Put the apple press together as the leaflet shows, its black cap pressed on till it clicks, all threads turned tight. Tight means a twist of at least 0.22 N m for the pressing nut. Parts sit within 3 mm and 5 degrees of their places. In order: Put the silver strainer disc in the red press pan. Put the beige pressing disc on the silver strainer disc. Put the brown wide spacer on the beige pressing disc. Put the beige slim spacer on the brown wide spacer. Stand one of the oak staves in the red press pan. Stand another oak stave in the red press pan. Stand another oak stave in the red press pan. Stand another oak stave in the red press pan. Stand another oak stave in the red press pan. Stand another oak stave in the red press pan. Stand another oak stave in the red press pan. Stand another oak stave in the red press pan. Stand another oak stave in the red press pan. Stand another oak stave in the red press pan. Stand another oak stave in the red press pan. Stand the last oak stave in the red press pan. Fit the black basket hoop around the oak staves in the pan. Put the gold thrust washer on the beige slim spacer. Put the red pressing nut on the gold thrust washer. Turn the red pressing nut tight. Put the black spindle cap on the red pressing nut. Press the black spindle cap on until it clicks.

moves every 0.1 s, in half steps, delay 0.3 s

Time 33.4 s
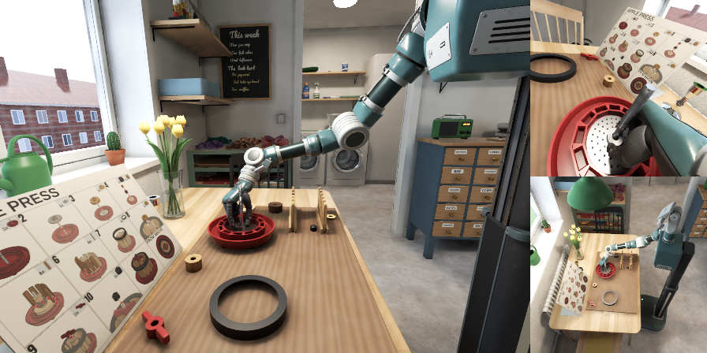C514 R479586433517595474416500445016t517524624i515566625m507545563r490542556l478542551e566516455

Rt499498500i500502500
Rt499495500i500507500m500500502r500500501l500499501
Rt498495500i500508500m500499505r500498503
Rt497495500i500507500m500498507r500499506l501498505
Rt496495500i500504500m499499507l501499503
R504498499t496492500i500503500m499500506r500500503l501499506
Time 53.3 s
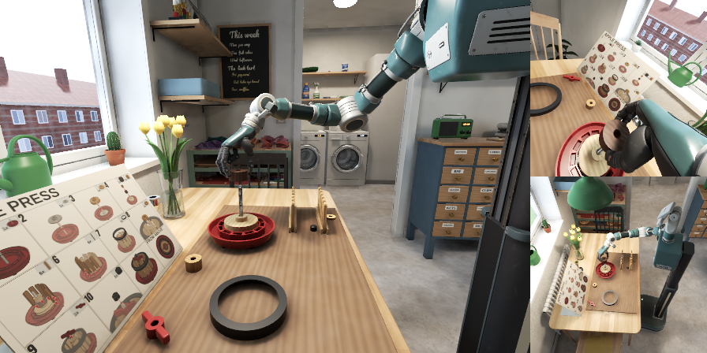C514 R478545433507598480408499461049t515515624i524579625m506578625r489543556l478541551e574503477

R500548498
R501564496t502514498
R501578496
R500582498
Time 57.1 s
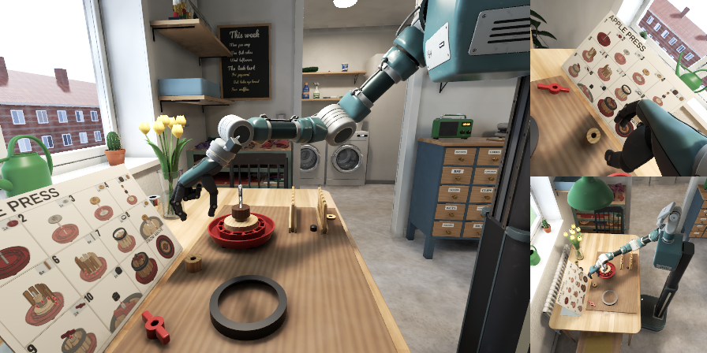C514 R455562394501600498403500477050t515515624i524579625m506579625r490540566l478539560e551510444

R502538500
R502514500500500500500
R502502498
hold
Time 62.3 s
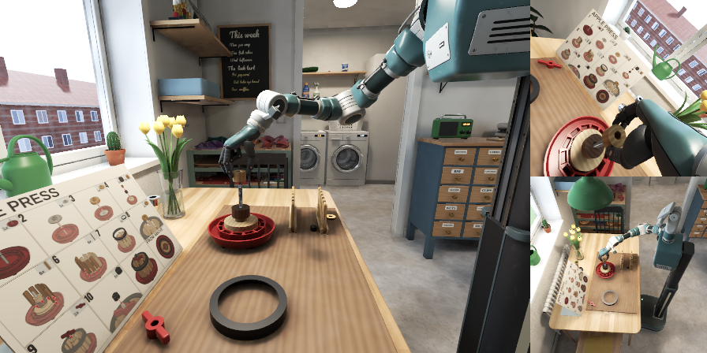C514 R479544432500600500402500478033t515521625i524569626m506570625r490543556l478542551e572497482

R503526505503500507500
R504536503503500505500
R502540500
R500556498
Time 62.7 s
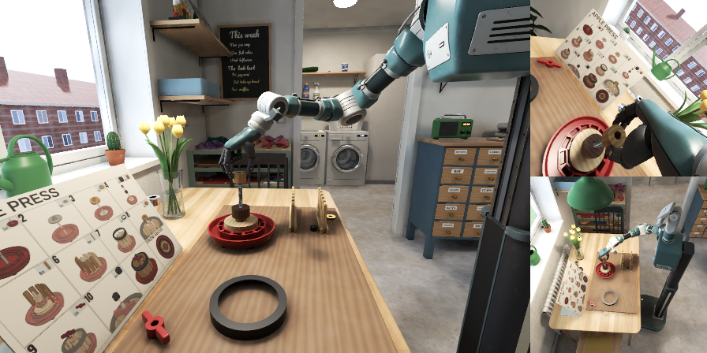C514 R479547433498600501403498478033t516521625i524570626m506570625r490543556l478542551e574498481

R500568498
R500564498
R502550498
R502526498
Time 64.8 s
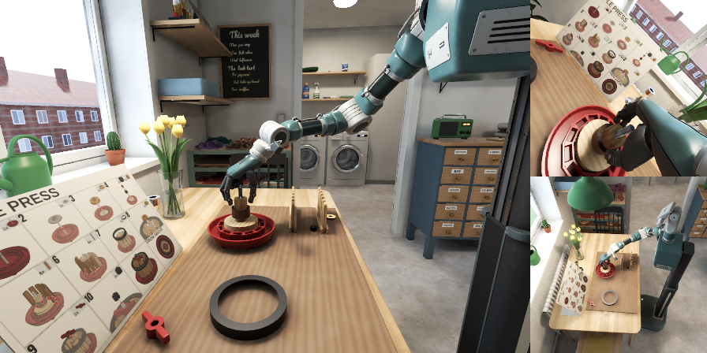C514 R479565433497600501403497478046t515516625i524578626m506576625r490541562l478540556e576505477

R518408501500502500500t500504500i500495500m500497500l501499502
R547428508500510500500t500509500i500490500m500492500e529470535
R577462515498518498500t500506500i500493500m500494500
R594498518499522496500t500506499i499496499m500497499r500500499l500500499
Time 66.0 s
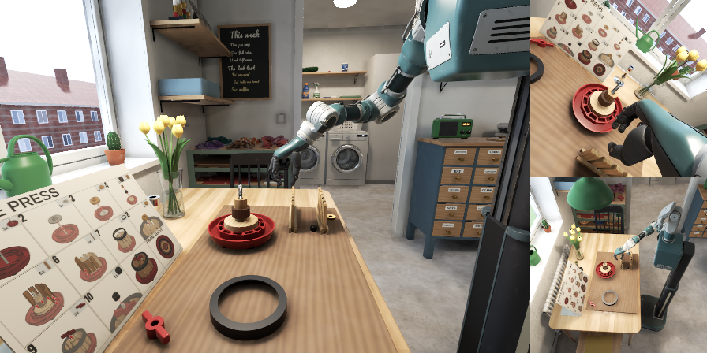C514 R516554441499600500400499508023t515527625i524564626m506566625r490540567l479539560e605496490

R500514498t500499500i500501500m500500501r500500501l500500501
Rt500498501m500501501r500500501l500500501
Ri501503501m500501501
hold
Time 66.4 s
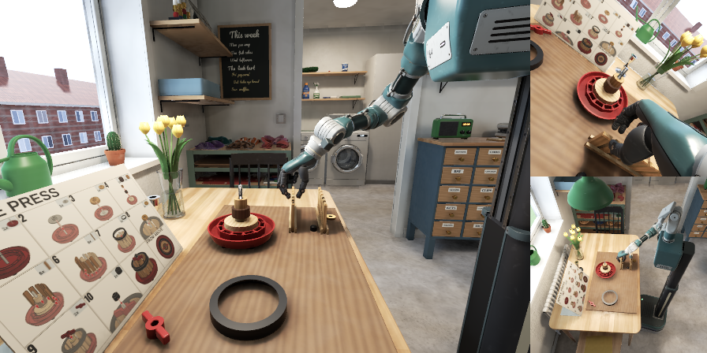C514 R520564442500600500401500511015t515533623i523562624m506563624r490540565l478539558e610499488

hold
R500500498
Re497494506
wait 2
R499512492500502500500
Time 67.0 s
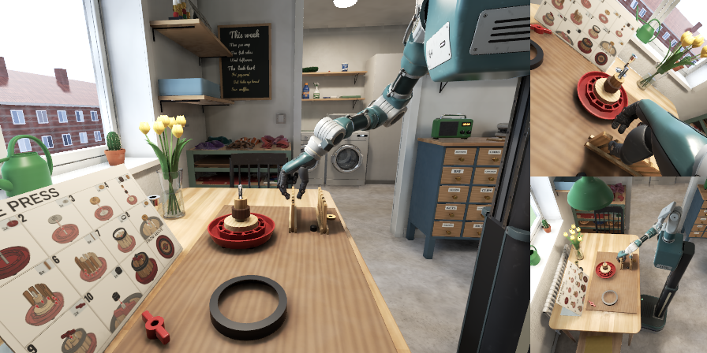C514 R520565442500600500401500511020t515529625i524565625m506564625r490540566l478539560e610499488

R496526487
R496534487500502500500
R499534494
R503522496
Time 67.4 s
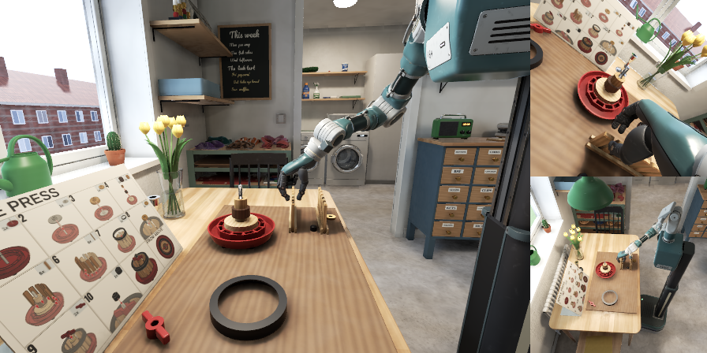C514 R520567441500600500401500512020t515529625i524565625m506564625r490540566l478539560e610499487

hold
hold
Rt500504500i500497500m500497500
Rt500506500i500495500m500495500
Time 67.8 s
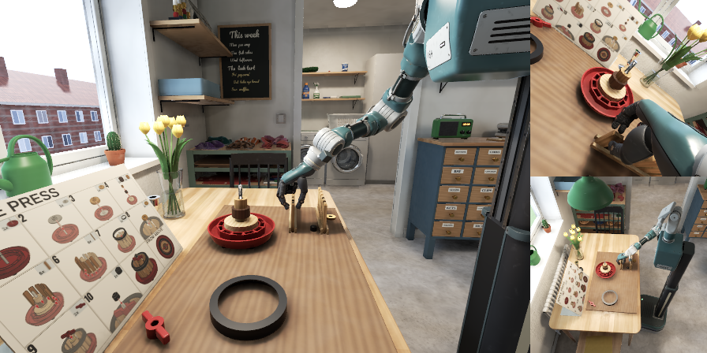C514 R520572440500600500401500512020t515529625i524565625m506564625r490540566l478539560e609503485

Rt500506500i500495500m500495500
Rt500505500i500495500m500495500
Rt500505500i500495500m500495500
Rt500503500i500494500m500494500
R500500498t500505498i499497499m500497499
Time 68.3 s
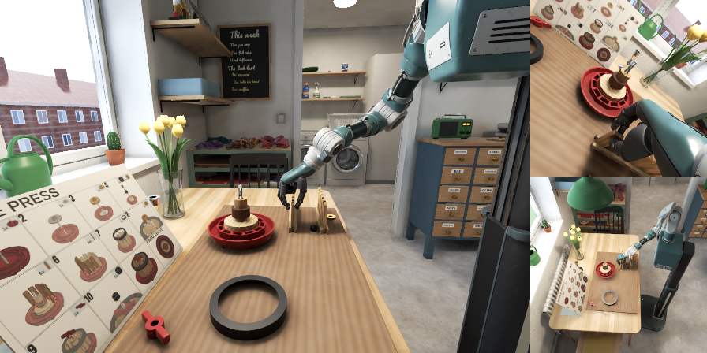C514 R520572440500600500401500512011t515534625i524560625m506560626r490540566l478539560e609503485

Rt501517494i498494497m500494496r500500498l501500498
Rt503527488i497490495m499490493r500500497
Rt504529487i497487495m499488493l501500497
R500494498m499487493r500500497l501500497
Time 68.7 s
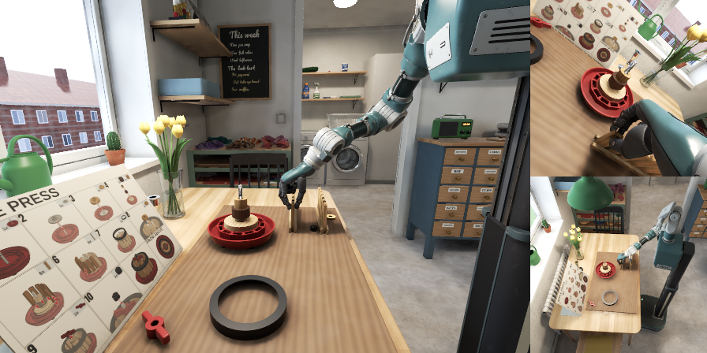C514 R520572441500600500401500512007t515535625i524557626m506557626r490540566l478539560e609503485

R500470498t503527488i497486494r500500497
R500442498r500500497l500500498
R502420498i498486494r500500497l500500498
R503406496
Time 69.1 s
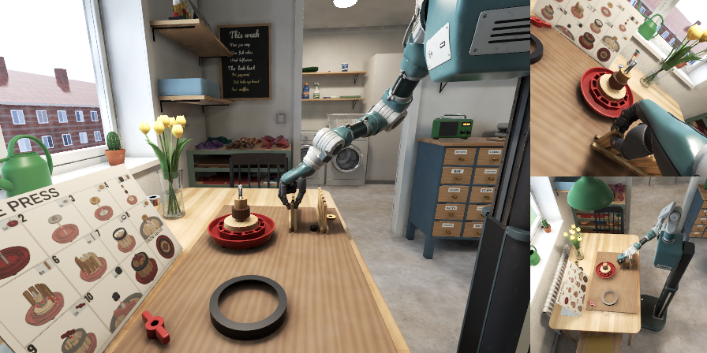C514 R519572441500600500401500512004t515538624i523557626m507557625r490540563l479539557e609503485

R500394498r500501497l500501498e487458530
R496394499e481458527
R484412499500502498500e473474516
R471436501500508500500i497487495r499501498l500501498
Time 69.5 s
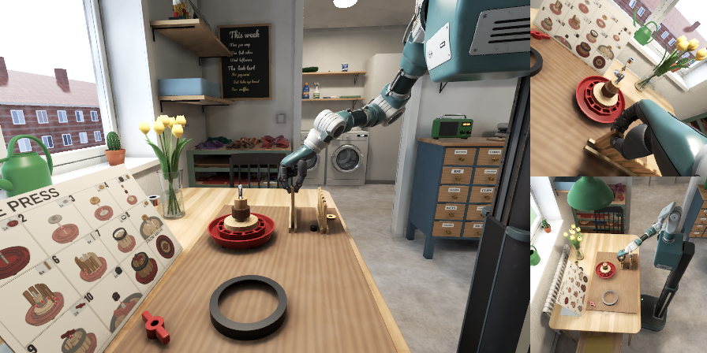C514 R519556441500600500401500513004t515538624i524557625m507557625r490540560l479539554e609498489

R463466502500520500500
R461488504502532500500
R455506503502538500500r500502499l500501499
R449516504502540502500
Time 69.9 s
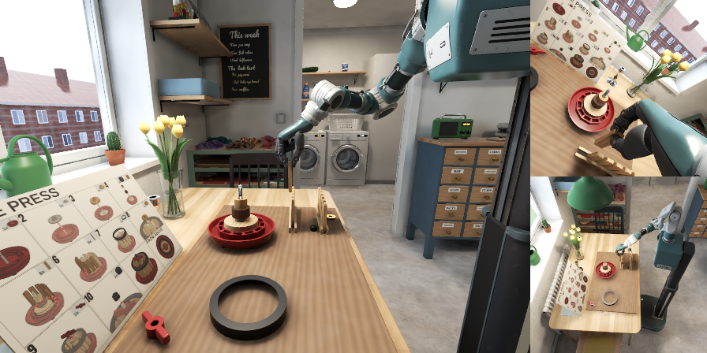C514 R516537441500600500401500515004t515538624i524557625m507557625r490541558l479540552e603493492

R444524505502540502500
R442528507502538502500
R440530506502538500500
R440530506502538500500e441526454
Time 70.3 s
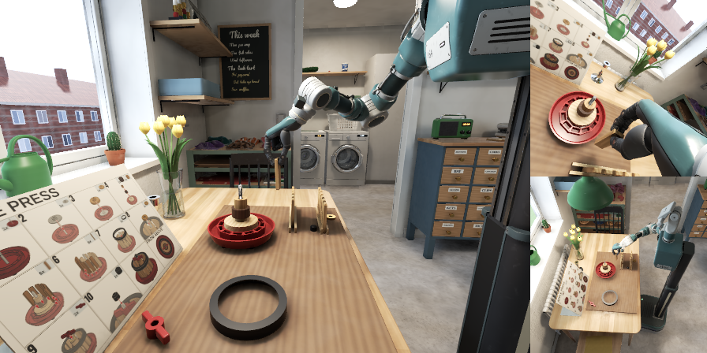C514 R504538443499600500410499544004t515538624i524557625m507557625r490543556l478542551e590504482

R440528506502538502500e441520454
R440528506504540503500e443516450
R440530506504540503500
R440530506502538502500
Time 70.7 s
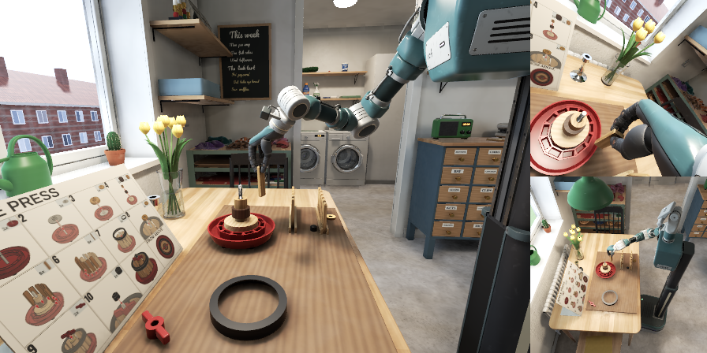C514 R491545445499600502426498567004t515538624i524557625m507557625r490543556l478542551e577510472

R444528505502536502500
R450522506502534502500
R469514503502522500500
hold
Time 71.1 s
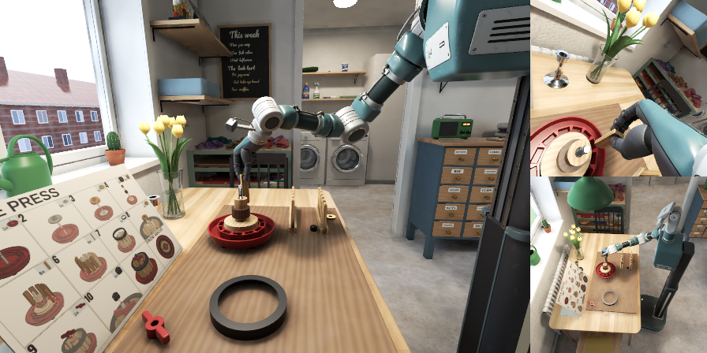C514 R478552447499600503449497586004t515538624i524557625m507557625r490543556l478542551e564512460

R500500498
hold
R500500498500500502500
hold
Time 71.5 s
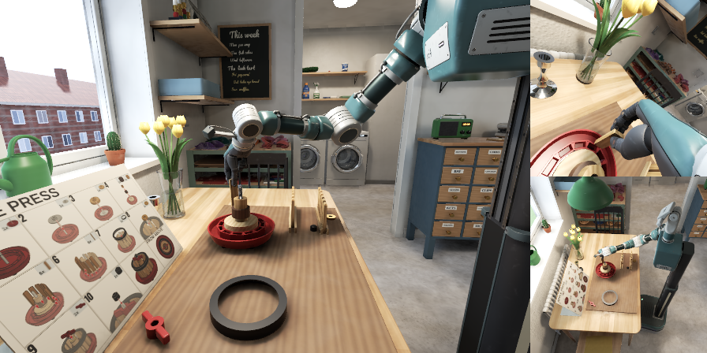C514 R472555448499600504461496592004t515538624i524557625m507557625r490543556l478542551e560512455

hold
R503498496
hold
hold
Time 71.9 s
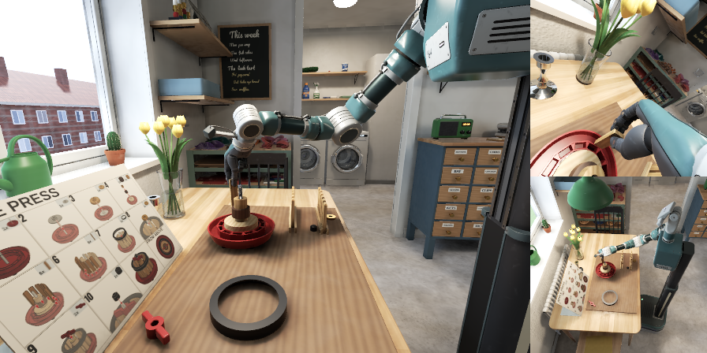C514 R472555448498600504461496592004t515538624i524557625m507557625r490543556l478542551e560512455

R503512496t504527488
R505526497500498502500
R505530497
R503528496500500502500
R501526496
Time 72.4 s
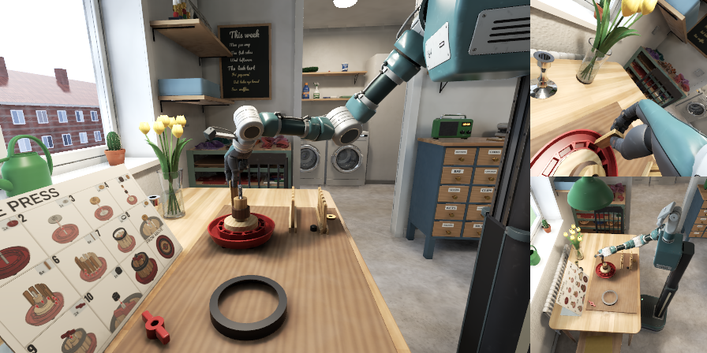C514 R473558447498600504460496592004t515538624i524557625m507557625r490543556l478542551e561513455

R503526496
R502528498e500502500
R502528498
R500516500
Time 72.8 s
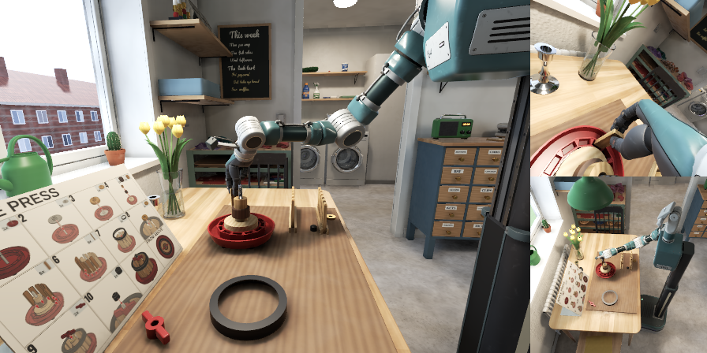C514 R473563447497600504460496592004t515538624i524557625m507557625r490543556l478542551e562514454

hold
hold
R502504498t503521491i498490496m498490495
Rt501507498i499497499m499496499
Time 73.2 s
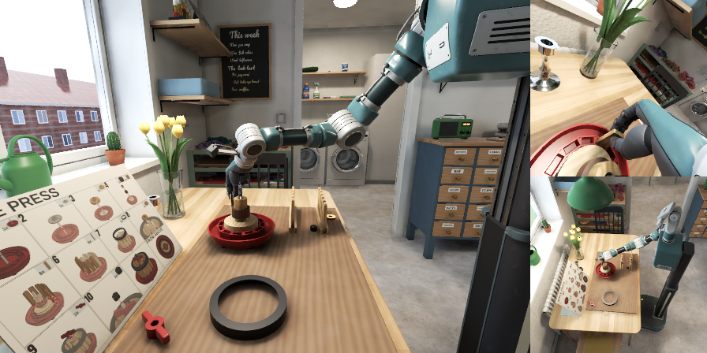C514 R473567447497600504460495592004t515538624i524557625m507557625r490543556l478542551e562514453

Rt500499500i500501500m500501500
Rt500499500i500501500
Rt500499500i500502500m501502500
Rt500498500i500502500m501502500
Rt500495500i500505500m500505500r500499501l500499501
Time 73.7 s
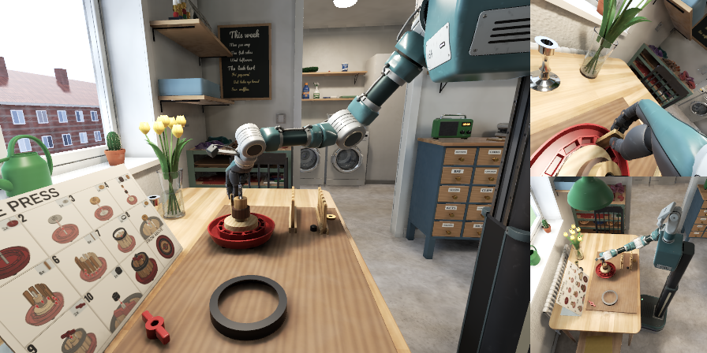C514 R473567447497600503460496592007t515536625i524558626m507558625r490543556l478542551e562514453

Rt500495500r500499502
Ri500503500m499503500r500498506l501498505
Rr500499504l501499504
R502494498t500499500i500501500m499501500r500497505l501499506
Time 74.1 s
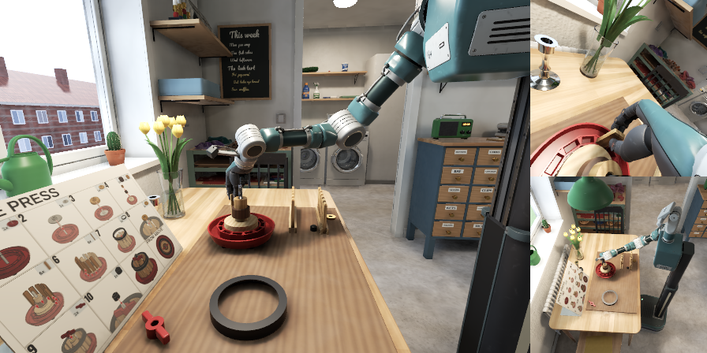C514 R473568447497600503460496592014t515533624i524562626m508562625r490542556l478541551e562515453

R502468498t500499500r500498503
R504442499r500499503l500499504
R512434498500498500500r500500502l500500502
R522442500500494500500l500500501
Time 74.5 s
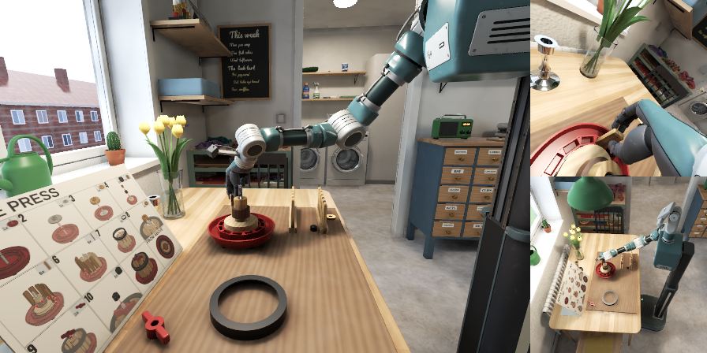C514 R473565447497600504460496592019t515530624i524564626m506564625r490539563l479540557e562514454

R534460502500482500500r500501501
R542482501498468498500r500501501e544494550
R551498500498464498500r500501501e556492556
R555506501500462498500
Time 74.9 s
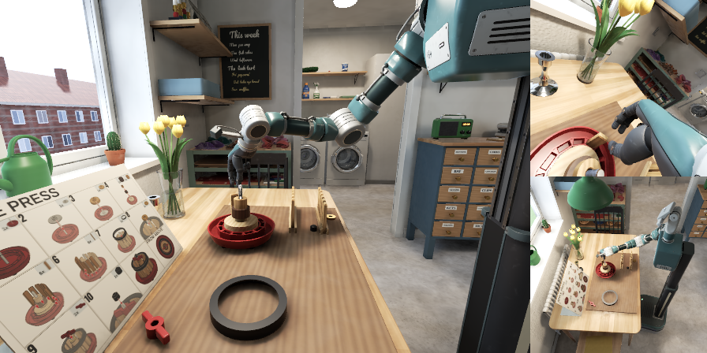C514 R477553448496600503454495589020t515530624i524564626m506564625r490539565l478539559e566513460

R557512501500462498500
R559512502500464498500
R560512502498464500500
R559512502498464500500
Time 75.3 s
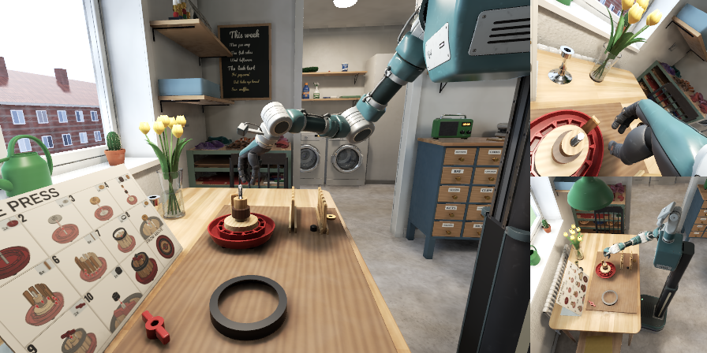C514 R487554449497600502434497575020t515530624i524564626m506564625r490540566l478539559e575512468

R559512502500464498500
R559510502500462498500
R560512502498462498500e559452546
R560512502498464498500e556448544
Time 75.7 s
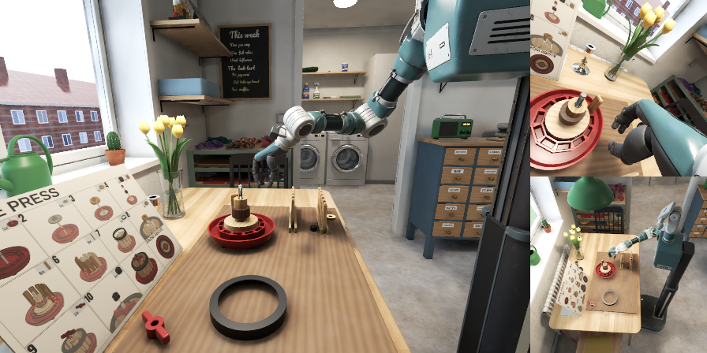C514 R501557449498600501414498552020t515530624i524564626m506564625r490540566l478539559e593507481

R559512502500464500500e552448539
R557512501500466500500
R544520501500472498500
R528526501498482498500
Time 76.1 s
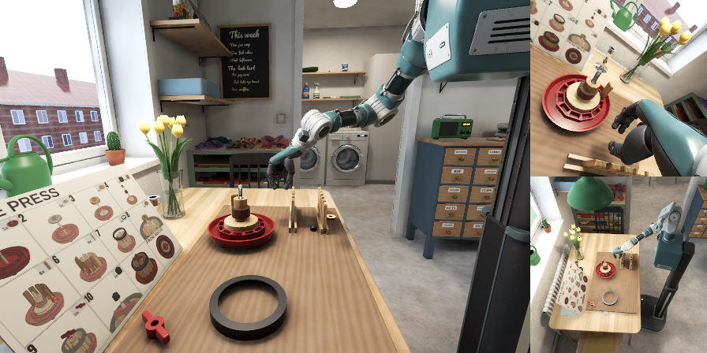C514 R514559450499600500403499526020t515530624i524564626m506564625r490540566l478539559e606496490

R512522498498490500500
R504508499
hold
R502500498
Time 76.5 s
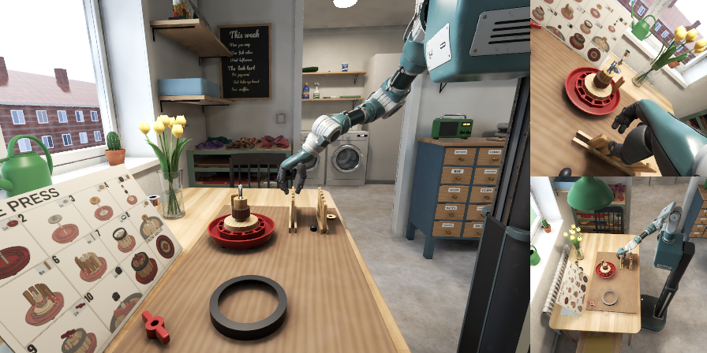C514 R520564451500600500401500512020t515530624i524564626m506564625r490540566l478539559e610492493

hold
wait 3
R499512492500504500500
R498528486
R500536486502502500500
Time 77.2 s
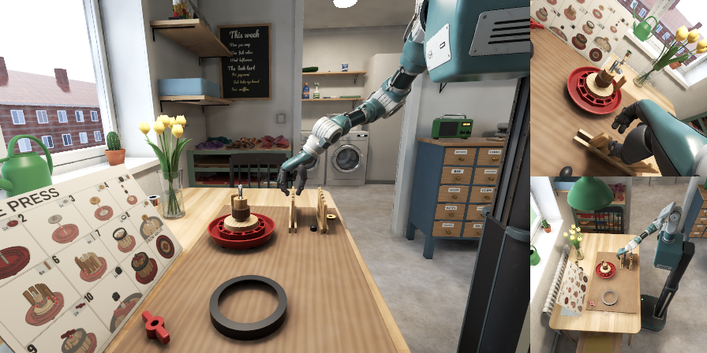C514 R521564451500600500401500511020t515530624i524564626m506564625r490540566l478539559e611492493

R501534492
R501520496
R502506498
hold
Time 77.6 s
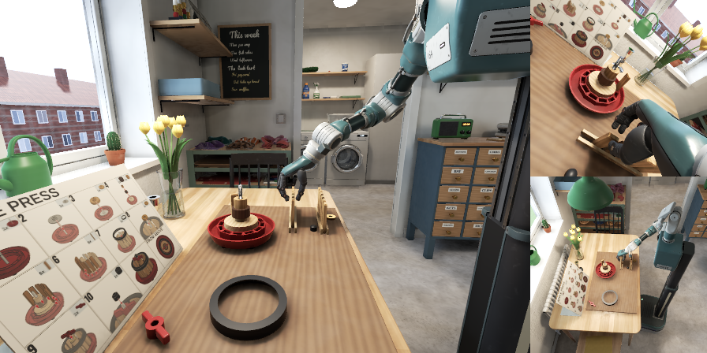C514 R520569449500600500401500513020t515530624i524564626m506564625r490540566l478539559e610496490

Rt500503500i500497500m500497500
Rt500505500i500494500m500495500
Rt500505500m500495500
Rt500505500i500494500m500495500
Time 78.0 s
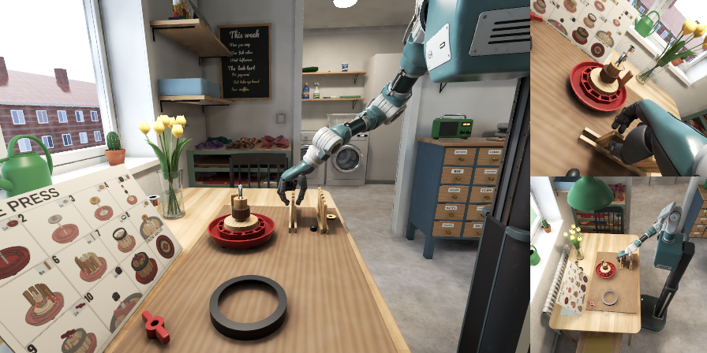C514 R521572449500600500401500513020t515530624i524564626m506564625r490540566l478539559e610497489

R500500498t500505500i500494500m500495500
Rt500505500i500494500m500495500
Rt500505499i499497499m500498499
Rt501516494i498493497m500494497r500500498l501500498
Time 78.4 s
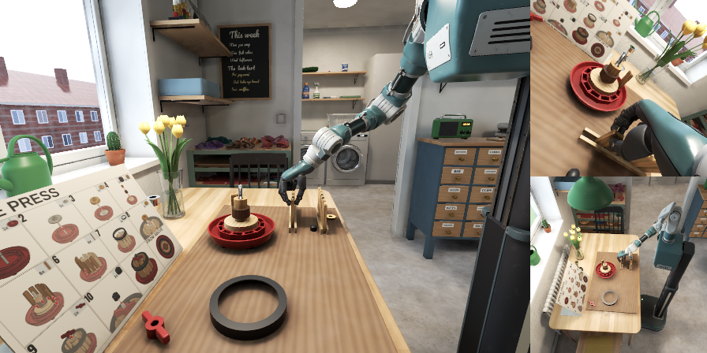C514 R520572449500600500401500513009t515535625i524558626m506559625r490540566l478539559e610497489

Rt503526488i497489494m499490494r500500497
Rt504528487i497486494m499487493l501500497
R501494496t504528488i497484494m499486493r500500497
R501472496i497484494r500500497l500500498
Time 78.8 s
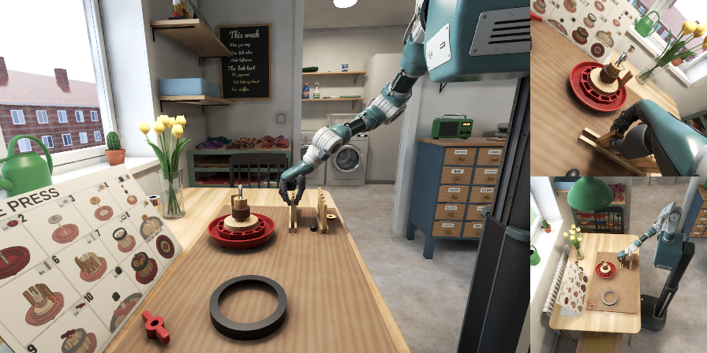C514 R520572449500600500401500513005t515536625i524556626m506557626r490540565l479539558e610497489

R500446498500502500500l500500498
R490428498500504500500r500500497l500500498
R477422494500506500500
R449426489500512500500r500501497l500501498
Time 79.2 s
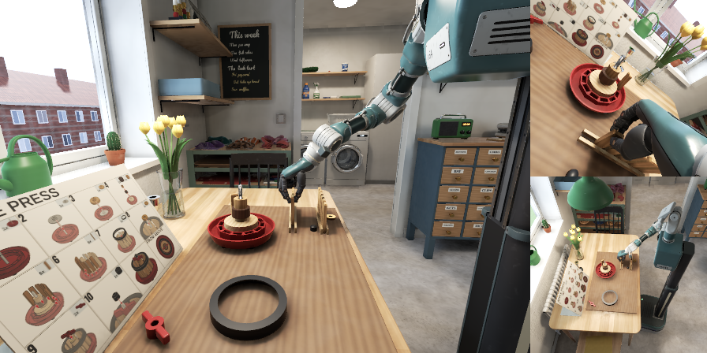C514 R520567449500600500401499513004t515537624i523556626m507556625r490540561l479540555e611495491

R425434488500520500500e431520487
R413438486502522500500
R411436485502522502500r499501499l500501498
R414436484502524502500
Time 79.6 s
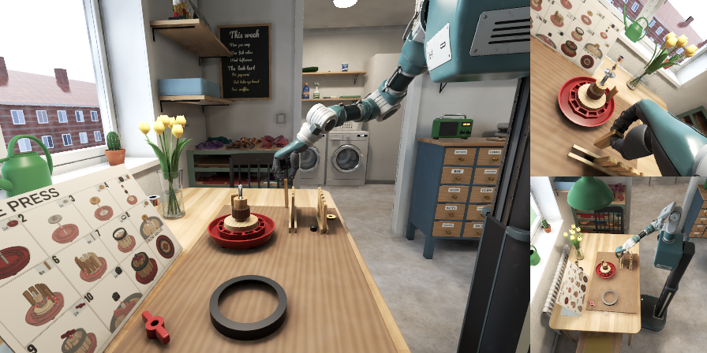C514 R510551448499600500403499523004t515537624i523556626m507556625r490541558l479540553e602496490

R415436484502524502500
R415436484502522502500r500501499l500501499
R413438486502522502500
R411448485502526502500e402488453
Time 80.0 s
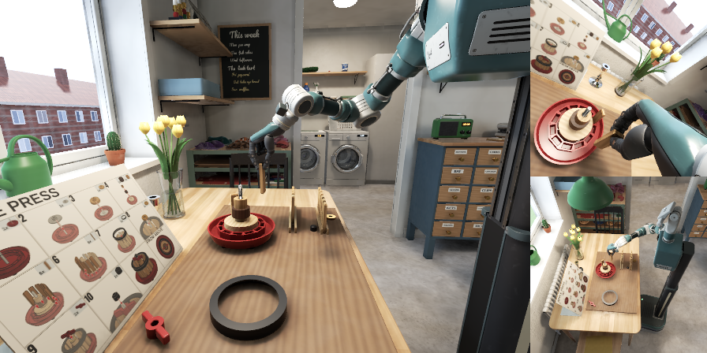C514 R493540445498600501407498537004t515537624i523556626m507556625r490542557l478541551e587500485

R414464484502528502500
R429510486502520502500
R451558490502510502500
R476590496
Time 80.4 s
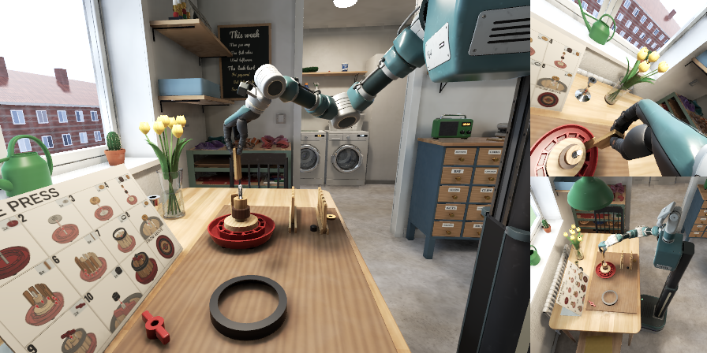C514 R474528443497600502416497554004t515537624i523556626m507556625r490542556l478542551e566500475

R494602497
R502594498e516524487
R505576497e512518490
R502544498
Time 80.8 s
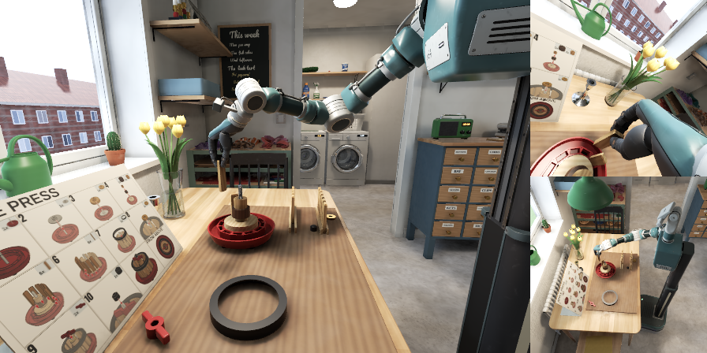C514 R464544441497600503420496560004t515537624i523556626m507556625r490542556l478542551e559504465

R502518498
hold
hold
hold
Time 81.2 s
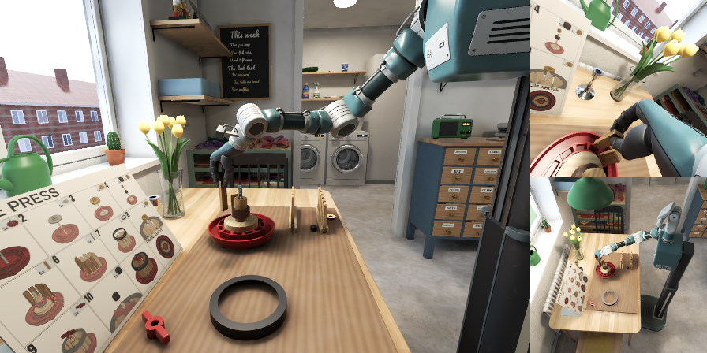C514 R464554441497600503420496559004t515537624i523556626m507556625r490542556l478542551e560507464

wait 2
R506512499
R510526500500500502500
R510532502
R506528501
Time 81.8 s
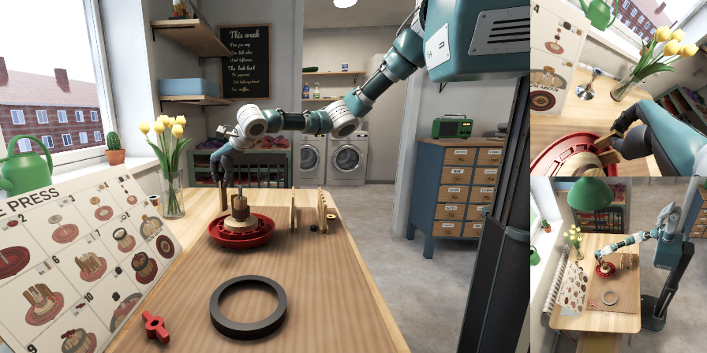C514 R465555441496600503420496559004t515537624i523556626m507556625r490542556l478542551e561507464

R504526499
R503528496
R503528496
R500528498
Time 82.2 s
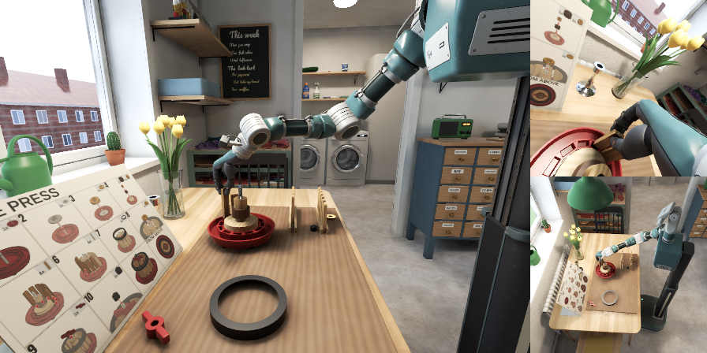C514 R466561442496600503420495559004t515537624i523556626m507556625r490542556l478542551e563509463

R500518498
hold
hold
Rt502514495i499492497m499493497
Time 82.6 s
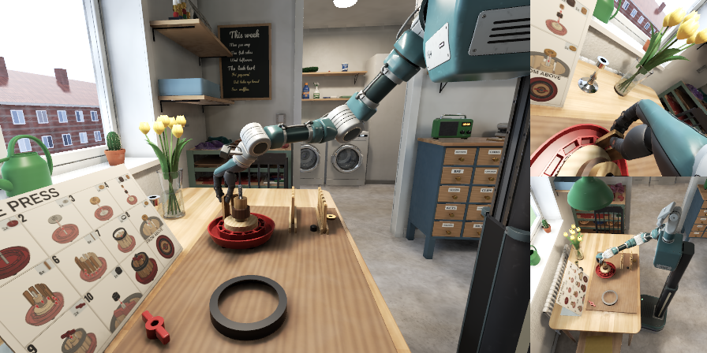C514 R466567442496600503420495559004t515537624i523556626m507556625r490542556l478542551e564510461

Rt500499500i500499500m500499500
Ri500501500m500501500
Rt500499500i499502500m500502500
Rt500499500i499503500m500503500
Rt500498500i500503500m500503500
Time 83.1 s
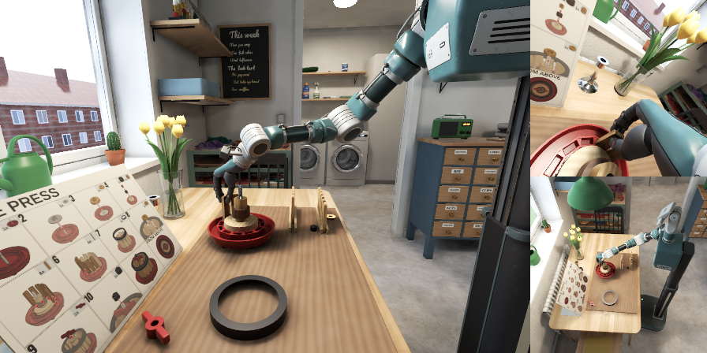C514 R466568442496600503420495559007t515534625i524557626m507557626r490542556l478542551e564511461

Rt500495500i500506500m500505500r500500503l500498503
Rt500496500r500499504l500499503
Rr500497504l501498506
Ri501501500r500499505l501499503
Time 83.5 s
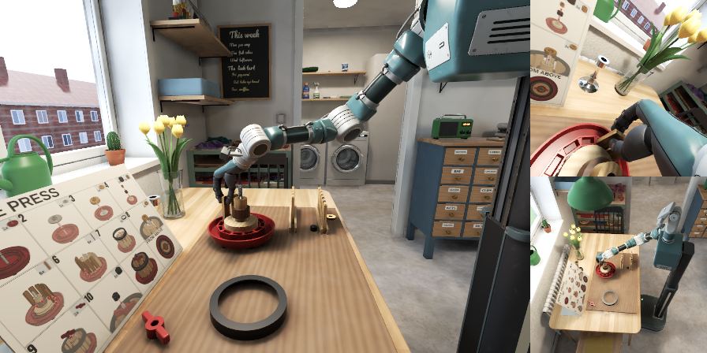C514 R466568442496600502420495559013t515533625i523560626m507561625r490542557l478542551e564511461

R502482498i501501499m500501500
R502456498i501500499r500500504l500500502e495486515
R504430499r500500502e494478523
R512412502r500500502e499476530
